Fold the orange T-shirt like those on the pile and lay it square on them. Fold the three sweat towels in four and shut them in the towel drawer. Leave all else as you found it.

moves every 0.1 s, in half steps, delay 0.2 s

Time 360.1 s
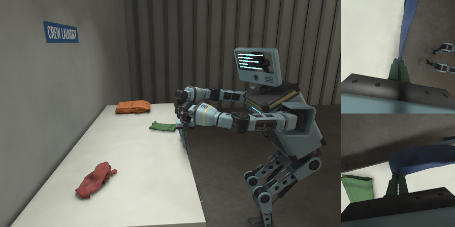C518 R513645644500600500503500400005e575599685 L517647590497594534600501506004e585606538

B551500499
B557500500
B561500500
B564500499
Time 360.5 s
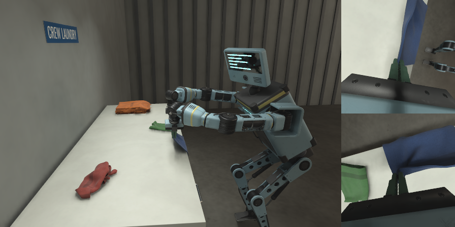C518 R493645643500600500503500400005e553599684 L496647589497594534600501506004e563606537

B566500499
B565500499
B564500500
B560501500
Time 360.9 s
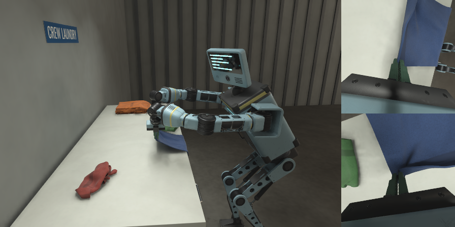C518 R464645641500600500503500400005e525599683 L467647587498594534600500506004e534606535

B555501499
B549500499
L502498501 B542500500
B533500500
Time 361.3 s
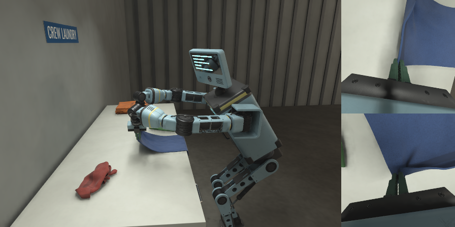C518 R438646640500600500502500400005e500599681 L441648586498594534600500506004e508606534

B523500500
B513500500
hold
hold
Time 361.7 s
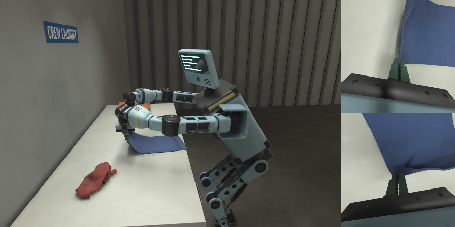C518 R424646639500600500502500400005e489599680 L427648585498594534600500506004e497606534

hold
hold
hold
hold
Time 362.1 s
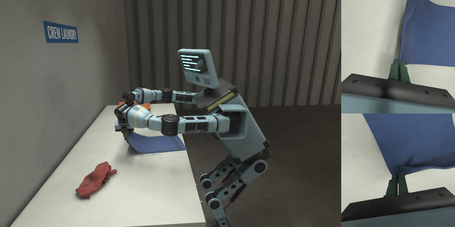C518 R425645639500600500503500400005e489599680 L428647585498594534600500506004e498606533

hold
hold
hold
R504492499499500502500 L510492501499498504500
R513482500498498506500 L521482501499494510500
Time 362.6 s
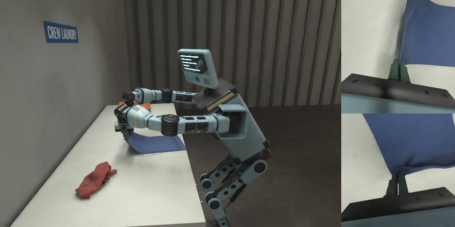C518 R424645639500600500502500400005e489599680 L427647585498594534600500506004e497606533

R520470503499498510500 L534472501499492515500
R527464503498498512500 L541466503499490516500
R529464501496496511500 L543464504498488518500
R529464501496496511500 L544464502497488520500
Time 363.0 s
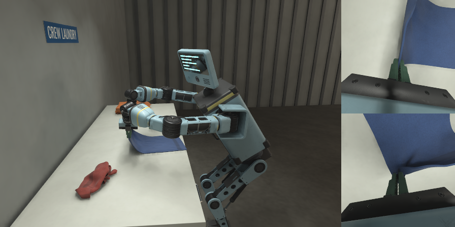C518 R428640639493600499504499400005e490596690 L434642586486594532599511512004e501604521

R529464501498498512500 L546466503498490518500
R531466502498498512500 L546464503499492516500e523474463
R533462503496498511500 L545464505497494516500
R532460505497498509500e514478532 L544464507497498514500
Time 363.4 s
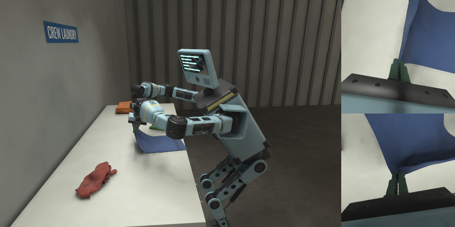C518 R435632640483598497506498400005e493593699 L444634586470591529595525519004e507600511

R533462507499500508500e517476531 L544464508497500514500
R533462509499500508500e517480531 L544462508497500514500
R537464510497500509500e518480534 L545466511497502514500
R540472512497500509500 L549474512495502513500
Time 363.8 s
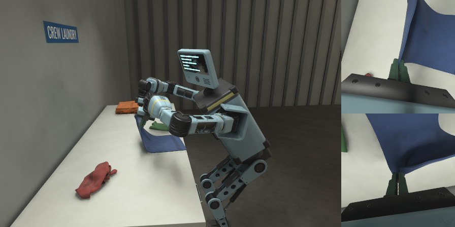C518 R442623641475597495507497400005e496588707 L454626588459587526591537520004e511595507

R547488512497500509500 L551488511495500515500
R551506513497500509500 L551504511497500516500
R549520512499500508500 L547518510497500514500
R545528511500500506500 L544526508498500512500
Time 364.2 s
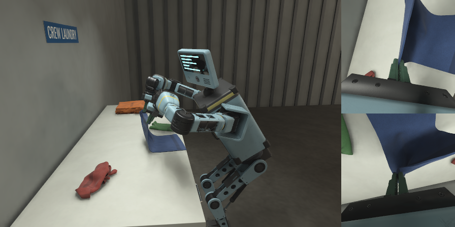C518 R452620644467594493507495400005e500587716 L465623590449583524586548518004e513592504

R535526508499500504500 L532524507499500508500
R523520506499498504500 L520518505498500506500e500500500
R511510504 L509512503e500496500
hold
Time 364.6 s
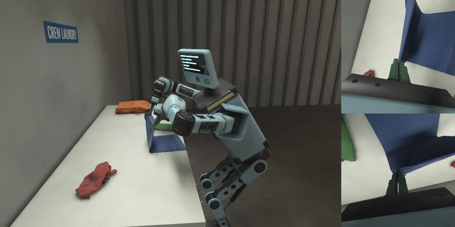C518 R460625645463593492507495400005e503589722 L472628592443579523582554518004e513593504

hold
hold
hold
R498500499
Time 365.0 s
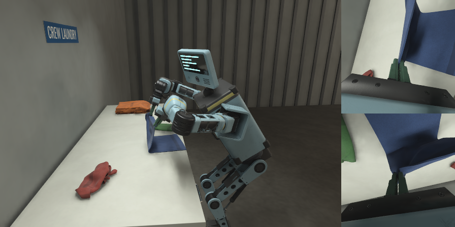C518 R460626646463593492508495400005e503590722 L472628592443579523582554518004e513593504

R496500499 L498500499 B499500500
R494500498 L494500498 B497499501
R494500500 L492500497 B496499501
R492500499500502500500 L490498499 B495498501
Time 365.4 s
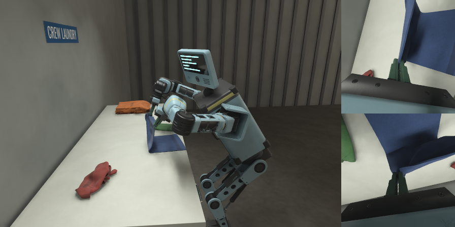C518 R460626645463593492508495400005e503590722 L472629592443579523582554518004e514593504

R488500498 L486500497 B493498501
R485500499 L484500499500502500500 B492498502
R484500497 L484500497 B492498502
R482500496 L480500495 B491497502
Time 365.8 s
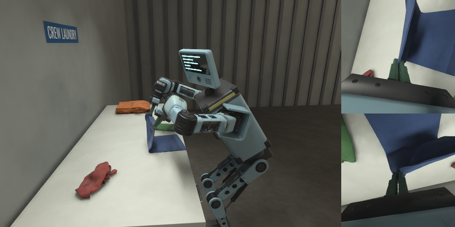C518 R460626646464593492507495400005e505590721 L472628592443579523582554517004e517594504

R480500497 L476500496 B489497502
R478500497499502502500e497492490 L477500499 B488496503
R478498497e496494488 L478498497499502502500 B488496503
R476498496e494500487 L474500495 B487496503
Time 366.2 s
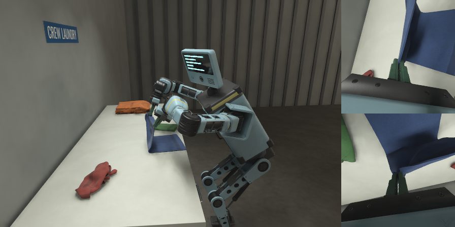C518 R460626646463593492507495400005e508589720 L472628592443579523582554518004e522595506

R472500495 L470500494 B486496503
R472500495500502500500 L470500494 B485496503
R472500497 L470500496500502500500 B485496503
R472500497 L468500495 B485495503
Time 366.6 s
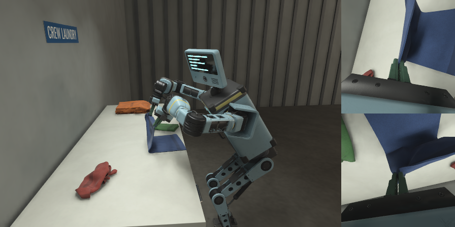C518 R460626645463593492507495400005e511590718 L472628592443579522582555518004e529596508

R470500494 L468500495 B485495503
R470500496500502500500 L468500495e496500505 B484495504
R470498494 L468498493500502500500e496498505 B484495504
R472498495499502502500 L468498493e497502503 B484495504
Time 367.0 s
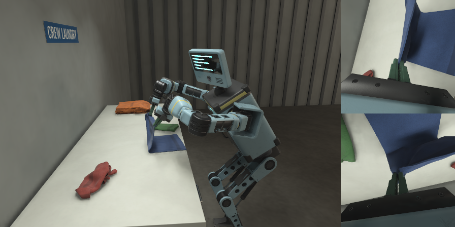C518 R460626646464593492507495400005e515590716 L472629592443579522582554518004e535597511

R470500496 L468500495501502503500e496502505 B485496503
R470502496 L468502495 B485496503
R470496494 L470496494 B485495503
R474500495500502500500 L472500495 B485495503
